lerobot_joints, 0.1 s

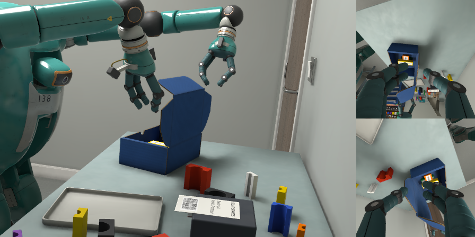R joints 84 69 -53 96 104 -80 -101, 518 -184 197, 14 39 -91, -85 51 9, 30, tips 0 -24 145, 12 23 147, -12 22 147. L joints 104 46 -74 39 123 -96 -169, 610 178 230, -9 -47 -88, 99 -15 -2, 30, tips 0 24 145, 12 -23 146, -12 -23 147. Torso joints 473. Base. Camera 851 -1198 393, -24 95 -21, 96 26 9
{"right_j1.pos": 83.7, "right_j2.pos": 68.8, "right_j3.pos": -53.2, "right_j4.pos": 96.2, "right_j5.pos": 104.1, "right_j6.pos": -79.9, "right_j7.pos": -101.1, "right_grip.pos": 23, "right_thumb_x.pos": 0.0, "right_thumb_y.pos": -24.3, "right_thumb_z.pos": 145.3, "right_index_x.pos": 11.5, "right_index_y.pos": 22.5, "right_index_z.pos": 146.8, "right_middle_x.pos": -11.5, "right_middle_y.pos": 22.3, "right_middle_z.pos": 146.6, "left_j1.pos": 103.6, "left_j2.pos": 46.2, "left_j3.pos": -74.1, "left_j4.pos": 39.3, "left_j5.pos": 123.4, "left_j6.pos": -95.6, "left_j7.pos": -168.8, "left_grip.pos": 24, "left_thumb_x.pos": 0.0, "left_thumb_y.pos": 24.4, "left_thumb_z.pos": 145.5, "left_index_x.pos": 11.5, "left_index_y.pos": -23.0, "left_index_z.pos": 146.2, "left_middle_x.pos": -11.5, "left_middle_y.pos": -22.9, "left_middle_z.pos": 146.5, "t1.pos": 472.9, "forward.pos": 0.0, "left.pos": 0.0, "turn_left.pos": 0.0}

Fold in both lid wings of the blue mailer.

{"right_j1.pos": 84.3, "right_j2.pos": 66.6, "right_j3.pos": -51.6, "right_j4.pos": 89.6, "right_j5.pos": 106.4, "right_j6.pos": -82.6, "right_j7.pos": -114.0, "right_grip.pos": 24, "right_thumb_x.pos": 0.0, "right_thumb_y.pos": -24.4, "right_thumb_z.pos": 145.3, "right_index_x.pos": 11.5, "right_index_y.pos": 22.9, "right_index_z.pos": 146.9, "right_middle_x.pos": -11.5, "right_middle_y.pos": 22.6, "right_middle_z.pos": 146.7, "left_j1.pos": 103.6, "left_j2.pos": 46.3, "left_j3.pos": -74.1, "left_j4.pos": 39.3, "left_j5.pos": 123.3, "left_j6.pos": -95.5, "left_j7.pos": -168.8, "left_grip.pos": 24, "left_thumb_x.pos": 0.0, "left_thumb_y.pos": 23.8, "left_thumb_z.pos": 145.4, "left_index_x.pos": 11.5, "left_index_y.pos": -23.1, "left_index_z.pos": 146.2, "left_middle_x.pos": -11.5, "left_middle_y.pos": -23.0, "left_middle_z.pos": 146.5, "t1.pos": 473.0, "forward.pos": -0.1, "left.pos": 0.0, "turn_left.pos": 0.0}
